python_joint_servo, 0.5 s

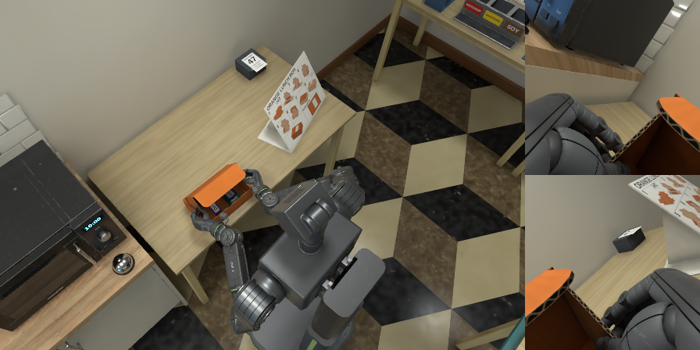R joints 19 40 -62 112 138 77 -10, 517 -174 919, 89 34 -30, 36 -93 1, 2, tips 11 33 104, 18 49 106, 3 47 107, -11 43 101, -23 42 92. L joints 3 8 -36 103 -54 -50 142, 540 48 918, 81 -50 -30, -53 -85 -1, 1, tips 12 -33 104, 18 -48 106, 2 -46 107, -11 -43 102, -23 -42 91. Torso joints 781. Base. Camera -134 371 2437, 34 -35 -87, -74 -67 -2
right.servo_j([0.336, 0.695, -1.083, 1.957, 2.412, 1.352, -0.168])
right.gripper.move(0.002)
right.move_thumb(0.011, 0.033, 0.104)
right.move_index(0.018, 0.049, 0.106)
right.move_middle(0.003, 0.047, 0.107)
right.move_ring(-0.011, 0.043, 0.101)
right.move_little(-0.023, 0.042, 0.092)
left.servo_j([0.053, 0.133, -0.637, 1.790, -0.941, -0.874, 2.484])
left.gripper.move(0.001)
left.move_thumb(0.012, -0.033, 0.104)
left.move_index(0.018, -0.048, 0.106)
left.move_middle(0.002, -0.046, 0.107)
left.move_ring(-0.011, -0.043, 0.102)
left.move_little(-0.023, -0.042, 0.091)
torso.move(0.781)
base.move(0.000, 0.000, 0.000)

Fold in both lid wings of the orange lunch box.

right.servo_j([0.310, 0.673, -1.068, 1.943, 2.395, 1.354, -0.167])
right.gripper.move(0.000)
right.move_thumb(0.015, 0.044, 0.100)
right.move_index(0.017, 0.036, 0.101)
right.move_middle(0.004, 0.038, 0.102)
right.move_ring(-0.010, 0.043, 0.102)
right.move_little(-0.023, 0.042, 0.091)
left.servo_j([0.041, 0.132, -0.641, 1.785, -0.950, -0.871, 2.495])
left.gripper.move(0.000)
left.move_thumb(0.013, -0.039, 0.102)
left.move_index(0.016, -0.041, 0.104)
left.move_middle(0.003, -0.041, 0.104)
left.move_ring(-0.010, -0.042, 0.102)
